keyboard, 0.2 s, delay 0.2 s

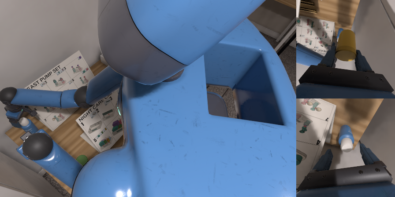R -564 959 465, -21 98 2, -11 0 -99, 83. L -363 744 261, -48 81 33, -59 -2 -81, 57. Base. Camera 1131, 9 83 55, 99 -10 0

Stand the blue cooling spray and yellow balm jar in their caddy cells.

R> a1 f32 s1 x14 L> x7
